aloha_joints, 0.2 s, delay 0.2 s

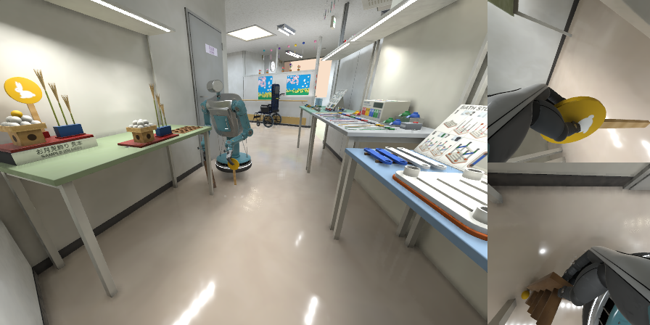R joints 2 20 -27 91 15 -49 151, 333 -155 271, 43 64 -63, -40 -50 -77, 7, tips 13 31 124, 20 52 124, 4 55 124. L joints 0 7 -17 105 -50 -66 41, 395 296 366, -14 49 -86, -96 -28 0, 3, tips 17 -34 124, 25 -51 125, 4 -54 125. Torso joints 19. Base. Camera 1714 1337 1036, -77 -53 -37, -56 83 -1
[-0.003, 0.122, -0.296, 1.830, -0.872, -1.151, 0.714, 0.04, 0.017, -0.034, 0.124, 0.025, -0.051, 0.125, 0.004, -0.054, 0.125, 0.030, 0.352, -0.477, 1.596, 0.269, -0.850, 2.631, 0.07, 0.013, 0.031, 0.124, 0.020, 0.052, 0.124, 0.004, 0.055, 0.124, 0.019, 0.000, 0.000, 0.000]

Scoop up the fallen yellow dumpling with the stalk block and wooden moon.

[-0.003, 0.122, -0.296, 1.830, -0.872, -1.151, 0.714, 0.00, 0.020, -0.061, 0.113, 0.019, -0.036, 0.118, 0.004, -0.045, 0.121, 0.043, 0.332, -0.481, 1.585, 0.265, -0.851, 2.631, 0.00, 0.018, 0.064, 0.109, 0.019, 0.034, 0.115, 0.004, 0.047, 0.121, 0.020, 0.000, 0.000, 0.000]
